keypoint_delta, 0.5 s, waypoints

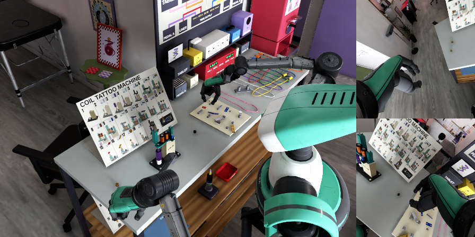R 136 862 1139, -8 99 -11, -88 -2 47, 11, tips 15 28 124, 15 65 125, 6 44 74, -10 40 66, -21 39 60. L -128 753 491, 0 100 0, 93 0 -38, 21, tips 15 -29 124, 24 -65 125, 6 -65 126, -10 -40 66, -21 -40 59. Base. Camera 1950, 0 65 76, 100 0 0

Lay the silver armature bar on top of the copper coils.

R575630575477496485494499516t500500500i500500500m500500500r500501499l500500500 L500500500505500498496500502t500500500m500500500r500500500l500500500
